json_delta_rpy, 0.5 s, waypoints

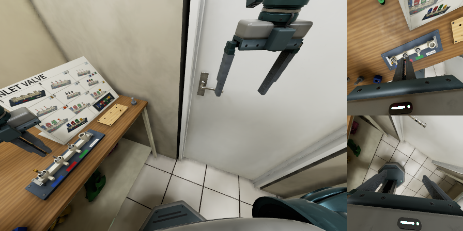R 391 -267 315, 0 0 -100, -12 -99 0, 128. L 416 420 115, 0 0 -100, 71 -71 0, 6. Base. Camera 133 -13 514, 69 -12 -72, -18 -98 0

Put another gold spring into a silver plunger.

{"right": {"position": {"x": -0.3, "y": -0.6, "z": 0.0}, "rotation": {"roll": 0.0, "pitch": 0.1, "yaw": 0.8}}, "left": {"position": {"x": 0.6, "y": -0.5, "z": -5.1}, "rotation": {"roll": 0.1, "pitch": -0.2, "yaw": 0.0}}}
